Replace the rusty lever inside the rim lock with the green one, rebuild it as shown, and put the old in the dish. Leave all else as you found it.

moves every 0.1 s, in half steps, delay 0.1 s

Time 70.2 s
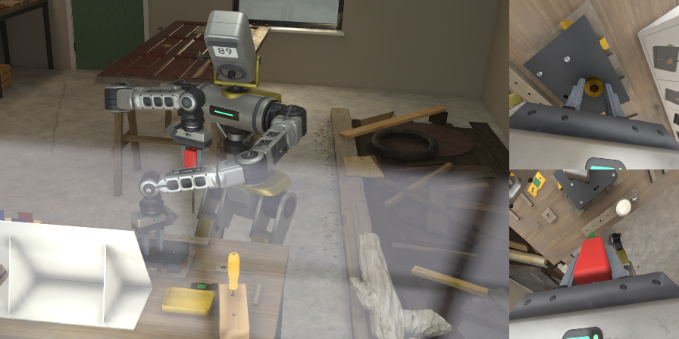C523 R460690697500600500413500549042e399647733 L434741660500600500420500440034e505673664

L500494500
hold
L501486501
L501470501
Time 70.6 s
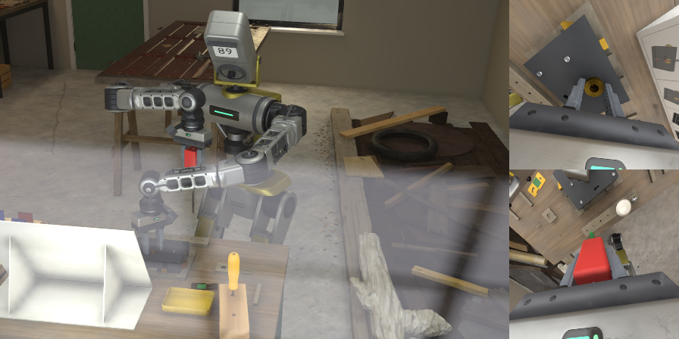C523 R460690697500600500413500549042e399647733 L434741660500600500420500440034e505673664

L516462499
L544472497
L570488493e568482473
L581496490
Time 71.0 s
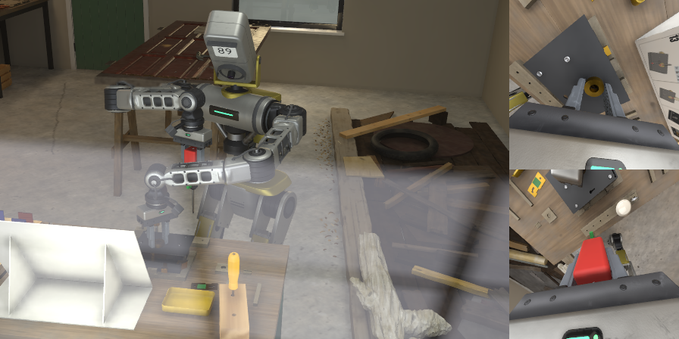C523 R460690697500600500413500549042e399647733 L440735659500600500420500440034e510670662

L582500492
L582500492
L582500492
L584500490
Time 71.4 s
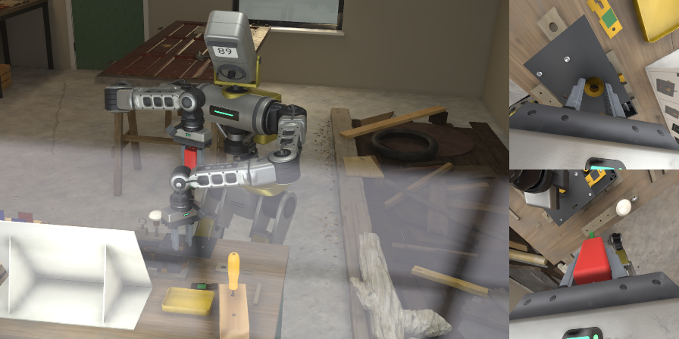C523 R460690697500600500413500549042e399647733 L458735657499600500420499440034e527669657

L584502490
L582504492
L572516493
L560536494e546508509
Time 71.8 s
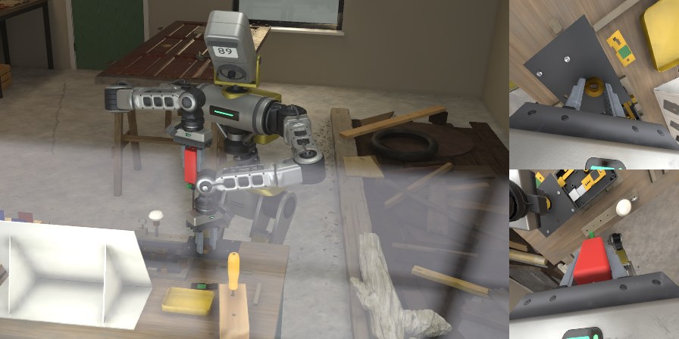C523 R460690697500600500413500549042e399647733 L475737655499600500420500440034e545668657

L537550496e525512507
L516550499e506516503
L503542500e493518501
L501530501e492510500
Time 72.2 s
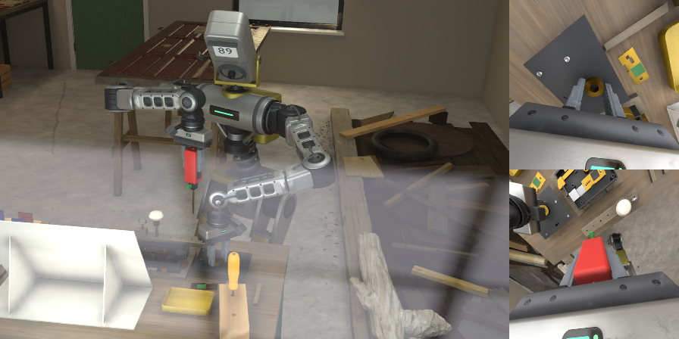C523 R460690697500600500413500549042e399647733 L482747654500600500420500440034e551671659

L500516500e494504500
Le497502500
hold
hold
hold
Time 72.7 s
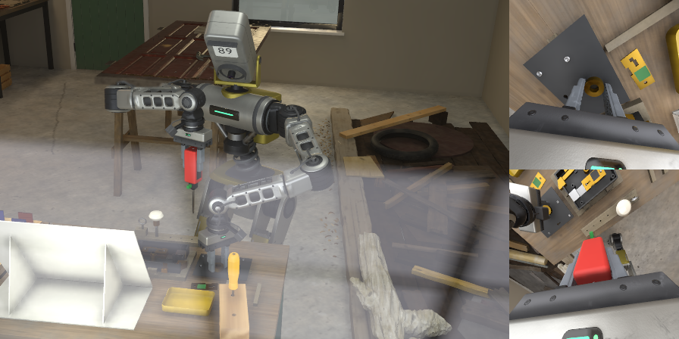C523 R460690697500600500413500549042e399647733 L482751654500600500420500440034e550673659

L501500501500502500513
hold
hold
hold
L500488500
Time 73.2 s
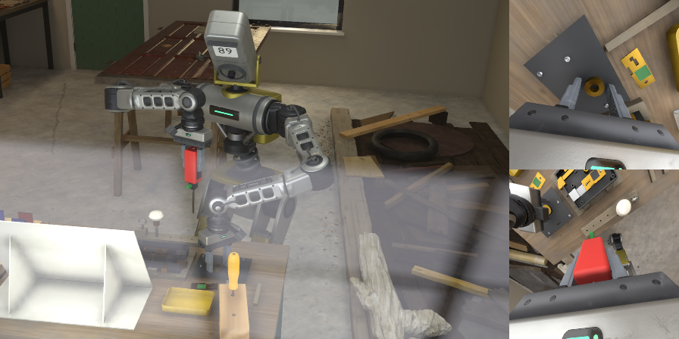C523 R460690698500600500413500549042e399647733 L482751654500600500420500440047e551673659

L500466500
L486450505500492500500
L460448513499478499500
L431460520499466499500
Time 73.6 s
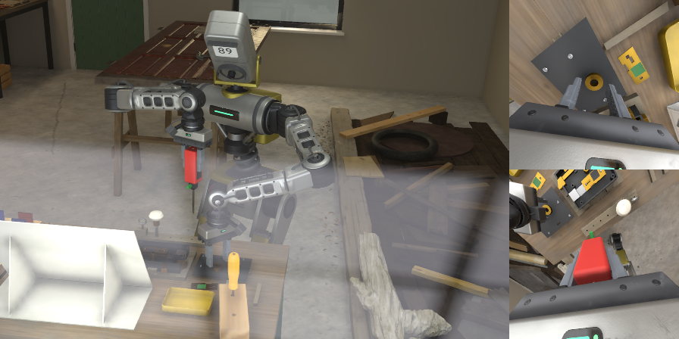C523 R460690697500600500413500549042e399647733 L481745655500600500421500439047e551671658

R497498500 L408480528500454500500
L397494533500448500500
R500498500 L394500533500446500500e394508506
L396498531500446500500e398504513
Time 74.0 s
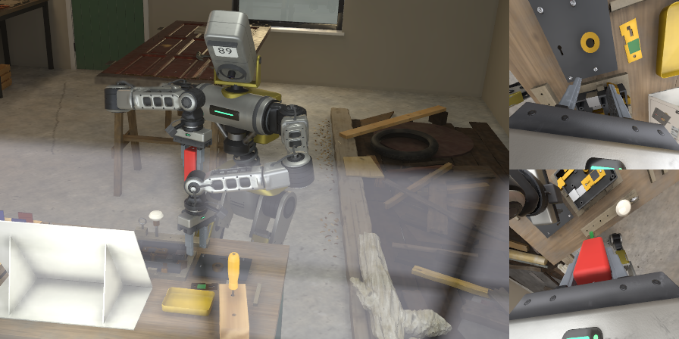C523 R460690697500600500413500549042e398647733 L463739660500600500444500417047e534671657

L400498530500450500500e404506520
L417498525499458501500e420508522
L441500519499470501500e444506519
L466500510500482503500e467502512
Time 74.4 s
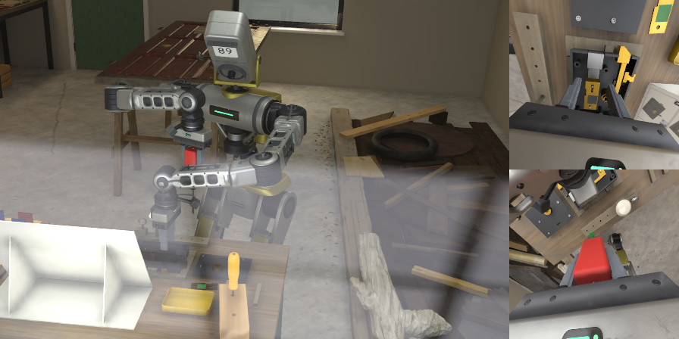C523 R460690697500600500413500549042e399647733 L442739667501600500478500403047e513673661

hold
hold
L500498500500500500500
hold
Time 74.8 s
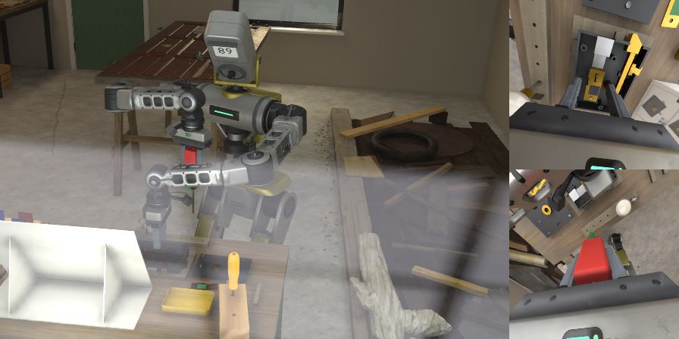C523 R460690697500600500413500549042e399647733 L438739668500600500486500401047e509673662

hold
hold
hold
L477502502500500500489
L456504505
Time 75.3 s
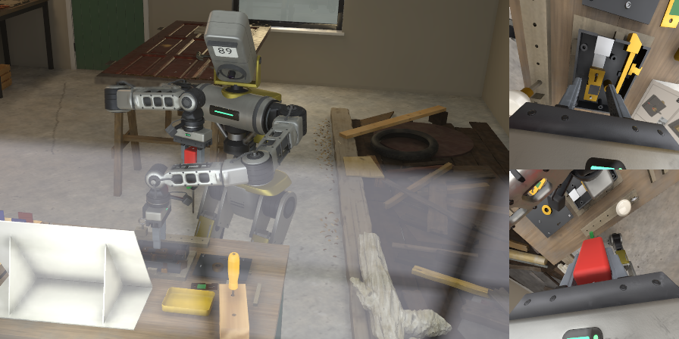C523 R460690697500600500413500549042e399647733 L438739668500600500486500401047e508673663

L454514507
L470524503
L484530501
L494530500
